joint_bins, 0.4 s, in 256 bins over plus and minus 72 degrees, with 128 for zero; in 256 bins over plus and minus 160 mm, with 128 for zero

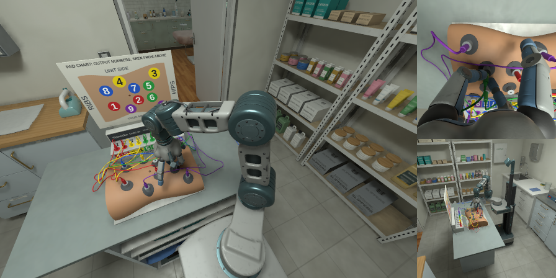R joints 42 -90 7 107 10 65 -7, 438 128 1018, 7 -3 -100, 69 72 3, 5, tips 0 -11 157, 97 0 156, 0 13 158, -97 0 156. Torso joints 592. Base. Camera 15 132 1566, 65 -27 -71, -38 -93 0

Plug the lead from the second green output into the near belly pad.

128 128 130 129 127 125 129 0 128 136 122 128 128 128 128 118 118 128 128 128 128 128 128 128
